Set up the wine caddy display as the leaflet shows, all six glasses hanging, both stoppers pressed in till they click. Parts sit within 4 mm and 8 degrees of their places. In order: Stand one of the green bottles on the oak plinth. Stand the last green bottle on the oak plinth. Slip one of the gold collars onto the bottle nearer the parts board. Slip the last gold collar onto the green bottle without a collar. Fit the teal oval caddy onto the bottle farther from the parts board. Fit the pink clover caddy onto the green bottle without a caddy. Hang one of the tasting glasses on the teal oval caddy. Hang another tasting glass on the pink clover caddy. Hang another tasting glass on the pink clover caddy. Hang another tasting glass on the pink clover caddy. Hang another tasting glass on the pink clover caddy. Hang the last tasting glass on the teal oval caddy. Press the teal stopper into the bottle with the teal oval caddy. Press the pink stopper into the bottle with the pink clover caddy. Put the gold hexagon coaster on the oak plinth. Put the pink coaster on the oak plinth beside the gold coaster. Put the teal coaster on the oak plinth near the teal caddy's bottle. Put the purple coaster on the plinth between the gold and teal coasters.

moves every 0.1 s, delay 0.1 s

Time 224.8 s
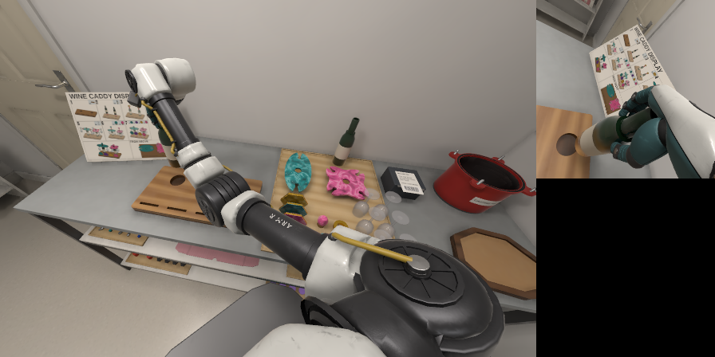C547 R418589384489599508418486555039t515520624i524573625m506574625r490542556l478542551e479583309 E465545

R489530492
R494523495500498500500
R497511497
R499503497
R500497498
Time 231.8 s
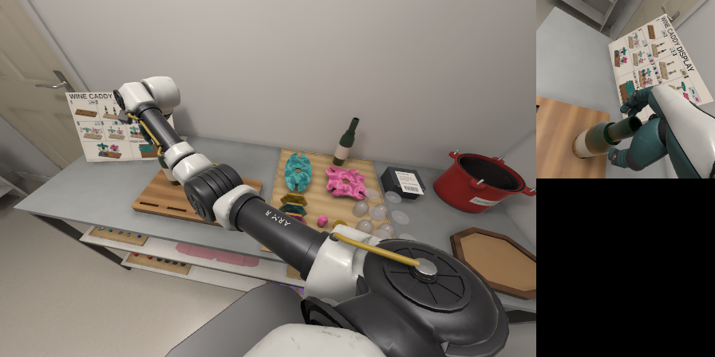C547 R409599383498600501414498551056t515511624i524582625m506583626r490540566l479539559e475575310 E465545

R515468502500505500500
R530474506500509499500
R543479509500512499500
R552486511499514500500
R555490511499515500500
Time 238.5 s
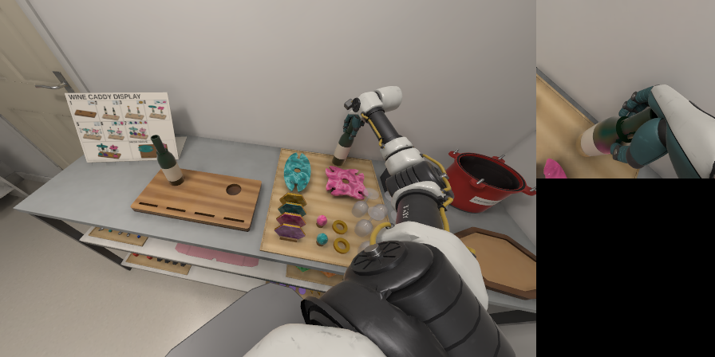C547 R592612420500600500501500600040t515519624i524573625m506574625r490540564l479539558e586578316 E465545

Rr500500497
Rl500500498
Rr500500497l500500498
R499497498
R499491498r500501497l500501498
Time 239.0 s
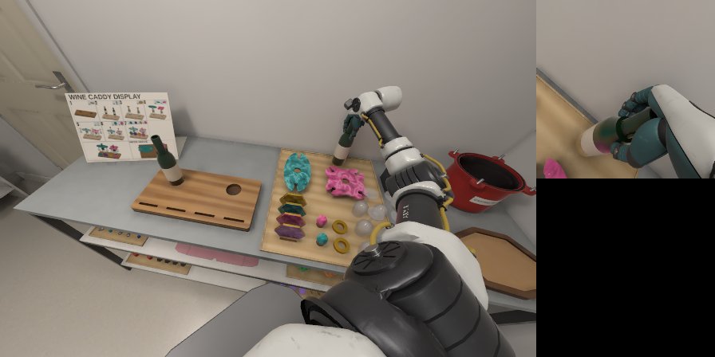C547 R592612420500600500501500600039t515519624i524573625m507574625r490540560l479539554e586578316 E465545

R497484497
R488478495500497500500
R478476492500495500500r500501498l500501499
R464474489501492500500
R455475486502490500500
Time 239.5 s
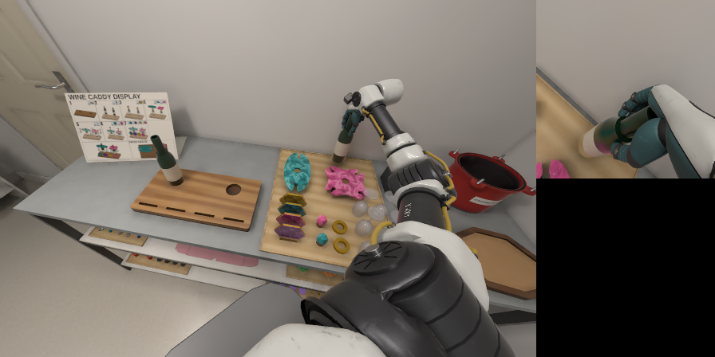C547 R587606419500600500498500600039t514519624i524572625m507574625r490541557l479541552e587576316 E465545

R447480484502488500500r499501499l500501499
R444486483501489501500
R442490484501490501500
R442493485501490501500
R441495485501490501500
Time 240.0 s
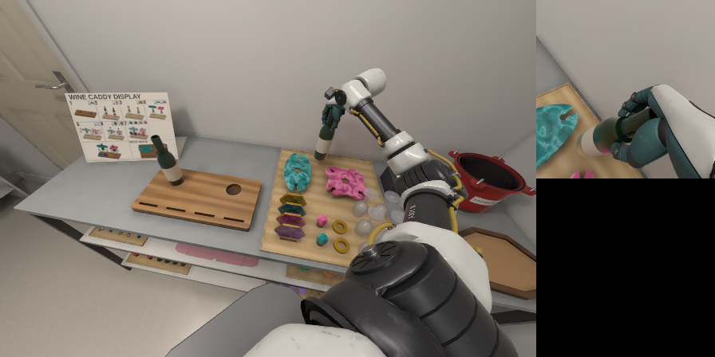C547 R559598413500600503478497598039t514519624i524572625m507573625r490542556l478542551e587579315 E465545

R441496485501491500500
R441496485501491500500
R440497484501491501500
R441497484501491501500
R442498485501491500500
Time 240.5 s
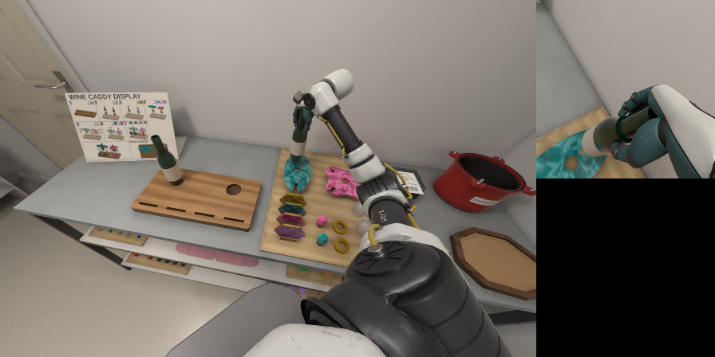C547 R530598406498600505463495593039t514519624i524572625m507573625r490542556l478542551e567595320 E465545

R441498485501490500500
R442498485501490501500
R442498484501489501500
R442498484501489501500
R441498484502488501500
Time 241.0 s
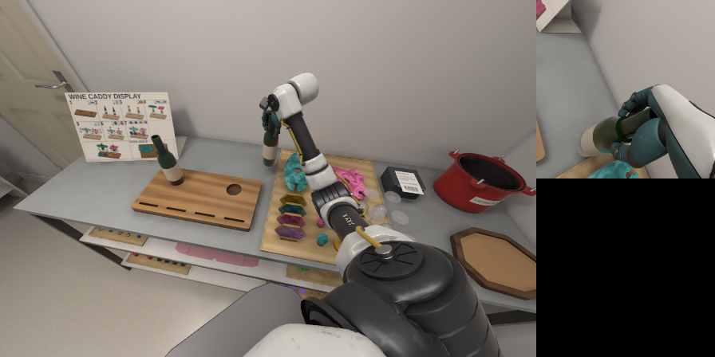C547 R501598400496600506448493585039t514519624i524572625m507573625r490542556l478542551e538604322 E465545

R442498485502488501500
R443498485502488502500
R446498486502490502500
R451499487502491502500
R457498488502493501500
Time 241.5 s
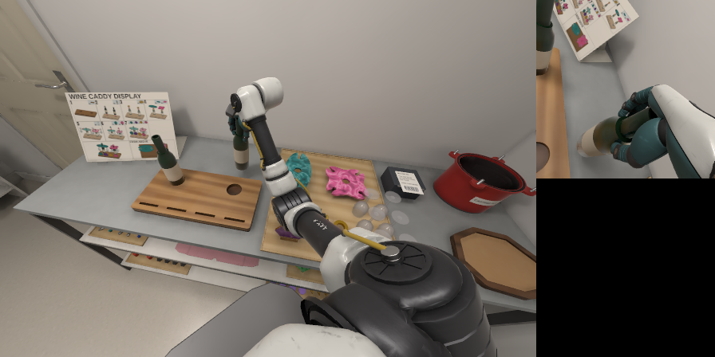C547 R473599393493599508433489573039t514519624i524572625m507573625r490542556l478542551e514605317 E465545

R466498490501494500500t504525494i498488497m499488497r500501500
R474498492500496500500
R486498495
R495497497500499501500
hold
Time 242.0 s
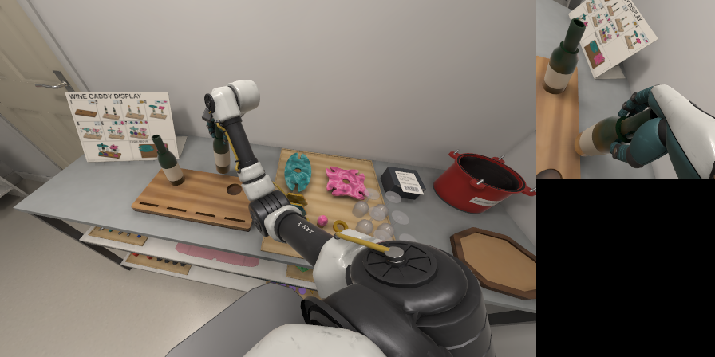C547 R460599390492599508428489568039t516519624i524572625m506573626r490543556l478542551e505604315 E465545

hold
Rt501525493
hold
hold
R499497499
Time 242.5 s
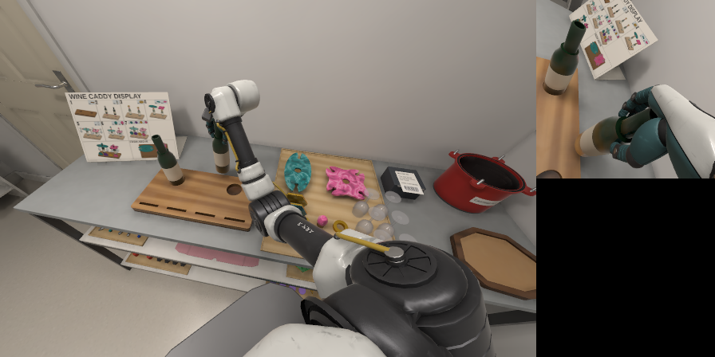C547 R460599390491599508427488568038t516519624i524572625m506573626r490543556l478542551e505604315 E465545

hold
hold
hold
B498502496
B493508484
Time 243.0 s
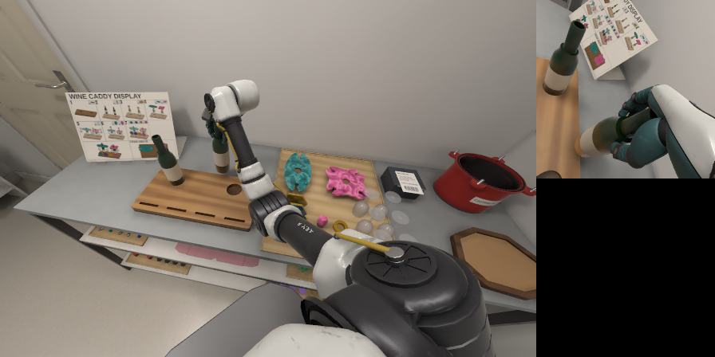C547 R460599390491599508427488568038t515519624i524573625m506573626r490543556l478542551e505604314 E465545

B486517467
B479525452
Rt501524494 B474531441
B472535435
B472535435
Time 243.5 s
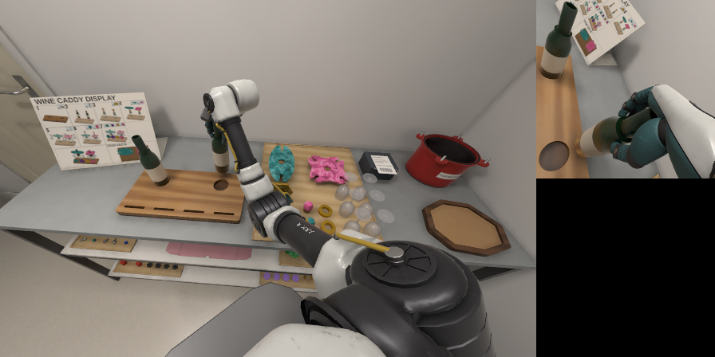C548 R460599389491599508427488568038t515519624i524573625m506573626r490543556l478542551e504604313 E465545

B474531440
B479526450
B485519464
B492510482
hold
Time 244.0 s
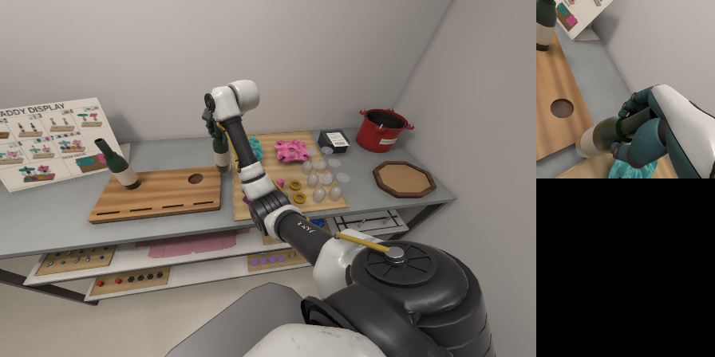C547 R460599391491599508427488568038t515519624i524572625m506573626r490543556l478542551e505604317 E465545

hold
hold
hold
R499495495
hold
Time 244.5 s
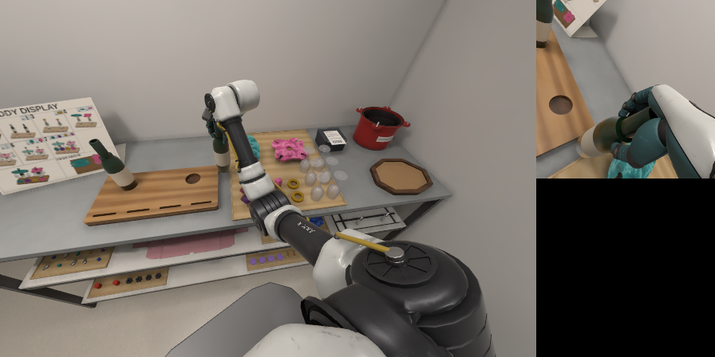C547 R460599390491599508427488568038t515519624i524572625m506573626r490543556l478542551e505604314 E465545

hold
hold
hold
hold
R498497498
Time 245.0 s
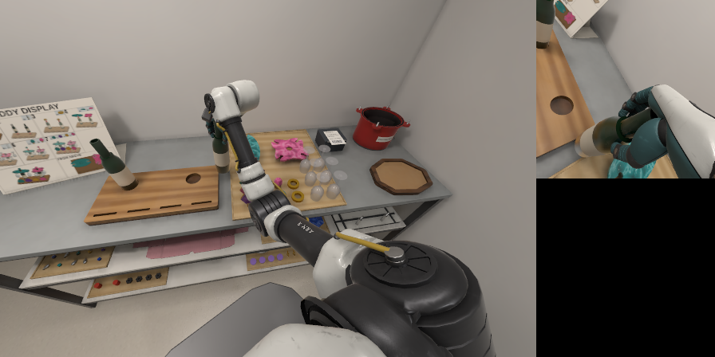C547 R460599391491599508427488568038t515519624i524572625m506573626r490543556l478542551e505604315 E465545

R490498495500498500500
R479499493501496500500
R467499490501495500500t500524494m500488496
R459499488502495501500
R455500486502494501500
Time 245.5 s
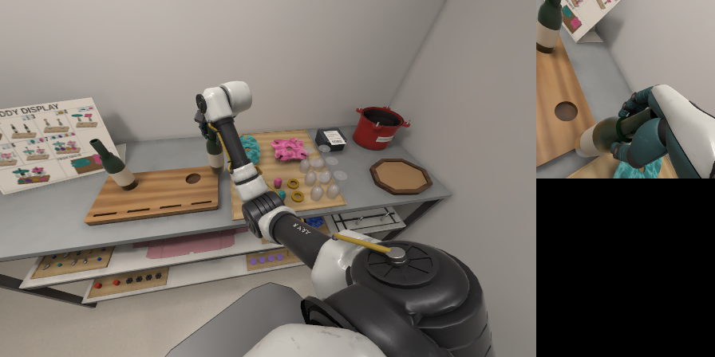C547 R450600388491599508424488564038t514519624i524572625m506573626r490543556l478542551e496602311 E465545

R457500486502494501500
R462503488502493501500
R469506491502492502500t503524494
R476507493502493501500
R483505494501494501500
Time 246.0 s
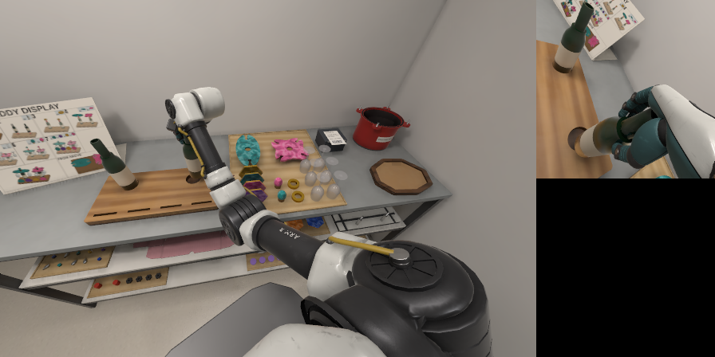C547 R432603384488599509417485554038t513519624i524572625m506573626r490543556l478542551e488599307 E465545

R490502495
R497499497
hold
hold
hold
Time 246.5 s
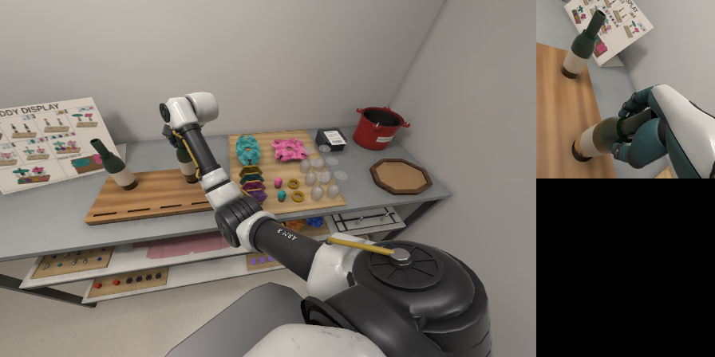C547 R428604383487599509415484550038t513519624i524572625m506573626r490543556l478542551e487598306 E465545

hold
R500500499
R501502499
R502503499t504525494
R503502498
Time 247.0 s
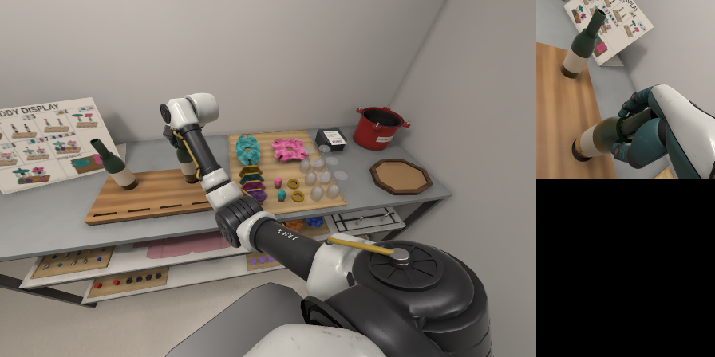C547 R429606383487599509415484550038t513519624i524572625m506573626r490543556l478542551e487599306 E465545

R503501498
R503501497
R503501497
R503501497
R500500498499500499500
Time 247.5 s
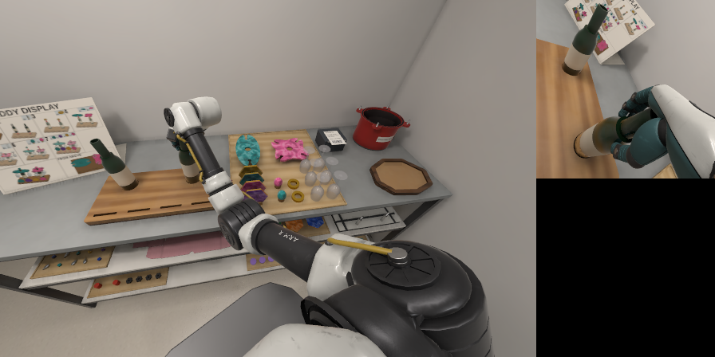C547 R430608383487599509415484550038t515519624i524572625m506573626r490543556l478542551e488601305 E465545

R497500500499500497500
R495500501499500497500
R495501501499500497500
R495500501498500497500
R494499501498500497500
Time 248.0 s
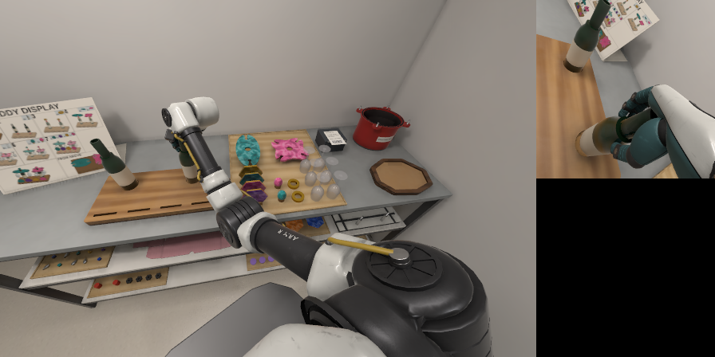C547 R429609383490599507415488551038t515519624i524572625m506573626r490543556l478542551e487599306 E465545

R494499501499500497500
R494499501499500497500
R494500501499500497500
R495500501499500497500
R496501501499500498500
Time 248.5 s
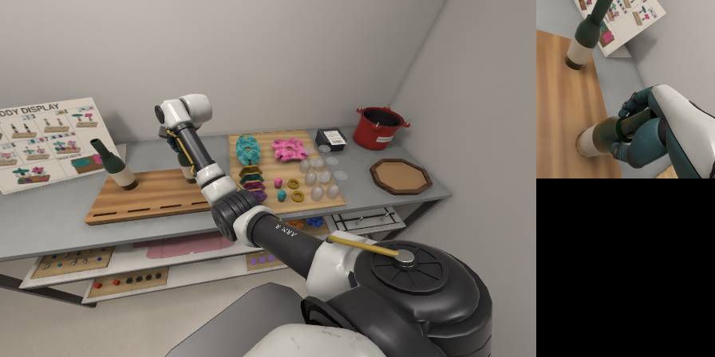C547 R426611384496600504414494551038t515519624i524572625m506573626r490543556l478542551e485594308 E465545

R497502500499500498500
R497501500
R498501499500500499500
hold
R500498498
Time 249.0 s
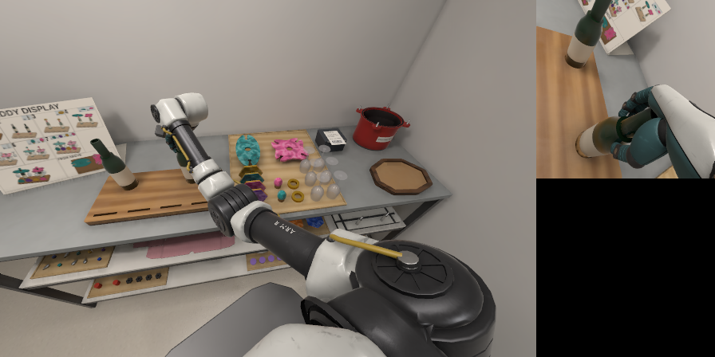C547 R425612386499600503414497551039t515519624i524572625m506573626r490543556l478542551e484591309 E465545

R501498498
hold
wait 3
R500500498t501518496i499492498m500491497
Rt500505499i500498499m500497499
Rt500499500i500501500m500501500
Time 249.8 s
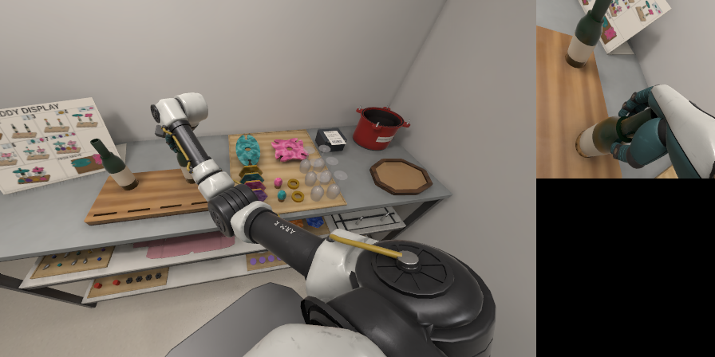C547 R425612385499600503414497551039t515519624i524573625m506574626r490543556l478542551e484591309 E465545

Rt500496500i500503500m500503500
Rt500495500i500505500m500505500
Rt500491500i499509500m500509499r500499502l500499501
Rt500494500i499507500r500498506l500498503
Rt501497500i500504500m500503500r500499505l501498506
Rt501501500r500497505l501499504
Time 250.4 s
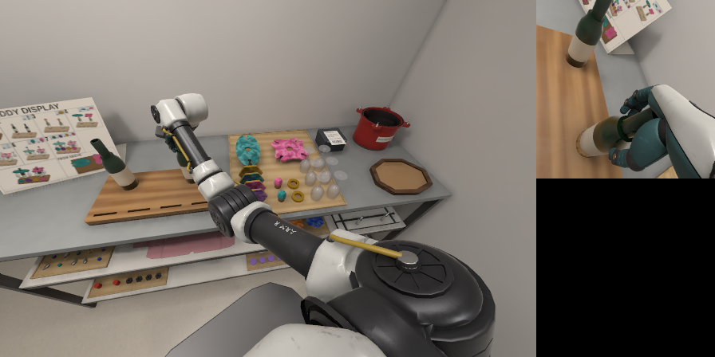C547 R425612385499600503414498551058t514510624i523583625m506584625r490541560l478541553e484591309 E465545

Rr500498504l501498503
Rt500501500l501499503
hold
Rr500501501
Rt500499500m500501500r500501501l500500501
R500493498t500495500i500505500m500505500r500501501l500500501
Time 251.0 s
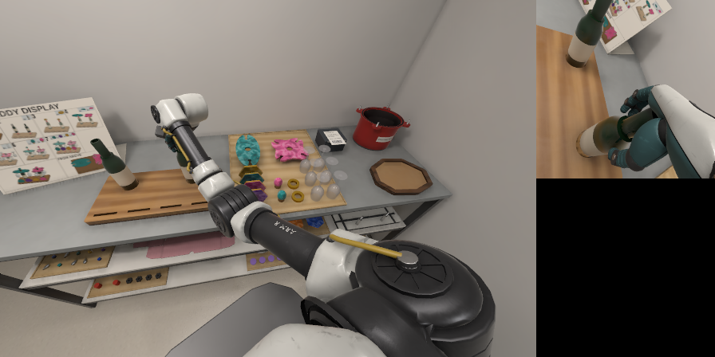C547 R425612385499600503414498551056t515511624i524583625m506583626r490540565l479539559e484591309 E465545

R500484498
R500476499
R500473499
R500470499
R500465498
